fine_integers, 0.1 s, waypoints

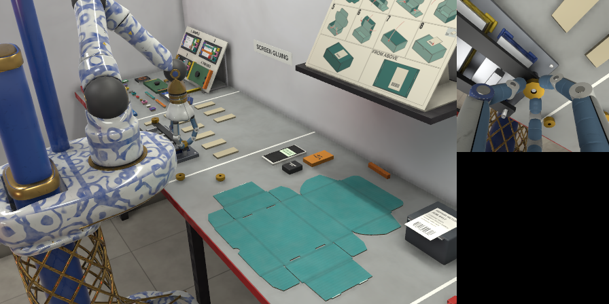R 335 206 63, -2 -1 -100, 21 -98 0, 23, tips 0 -19 146, 19 7 146, -14 13 145. Base. Camera -232 -1204 808, 41 78 -47, 86 -50 -7
33530,20556,6303,31206,3348,-380,2273,0,-1903,14604,1889,699,14613,-1393,1281,14549,0,0,0

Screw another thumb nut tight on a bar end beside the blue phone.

33606,20475,6425,31222,3204,-386,807,0,-231,13791,-611,99,13313,92,-324,13452,3,-70,-2
